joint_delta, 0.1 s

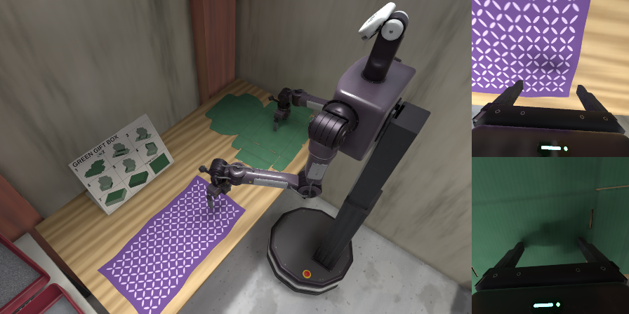R joints 9 4 4 70 -16 -79 7, 487 -256 801, 0 0 -100, 7 -100 0, 110. L joints -3 -3 31 100 -6 -96 -25, 384 402 897, 0 0 -100, 0 -100 0, 110. Torso joints 886. Base. Camera -126 940 2073, 39 -50 -77, -77 -63 1

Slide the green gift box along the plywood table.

R500500499499500501500500
